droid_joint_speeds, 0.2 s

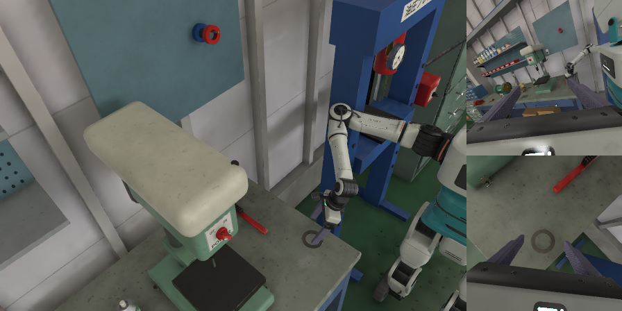R joints 109 75 -122 119 -113 78 99, 424 -423 926, 21 -27 -94, -78 -62 0, 106. L joints 20 62 39 98 -42 92 -45, 362 350 1336, 37 -93 -7, -91 -35 -23, 128. Torso joints 402. Camera 1128 3 2107, -46 -56 -69, -71 70 -10

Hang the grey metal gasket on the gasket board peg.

[-0.28, -0.09, -0.07, -0.15, -0.19, -0.28, 0.09, 0.18, 0.00, 0.00, -0.01, 0.00, 0.00, -0.01, 0.00, 0.00, 0.000]
